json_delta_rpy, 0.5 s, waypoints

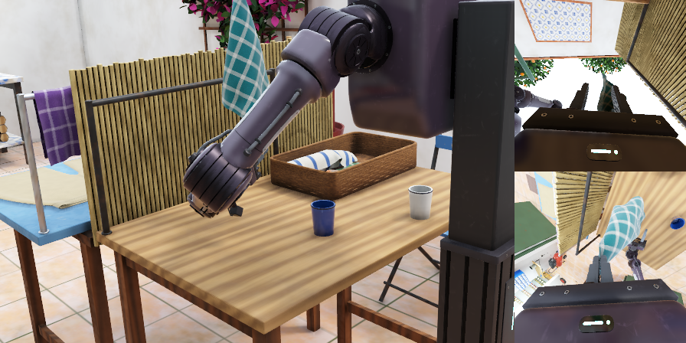R 530 11 594, 34 36 -87, -80 -37 -47, 2. L 470 64 209, 26 -91 31, 96 27 -1, 42. Camera -588 998 583, 72 -63 -29, -67 -74 -5

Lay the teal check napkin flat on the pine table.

{"right": {"position": {"x": -0.1, "y": -0.1, "z": 0.1}, "grip": 0.01}, "left": {"position": {"x": 21.2, "y": -48.2, "z": 29.9}, "rotation": {"roll": 0.3, "pitch": -0.4, "yaw": 0.0}}}
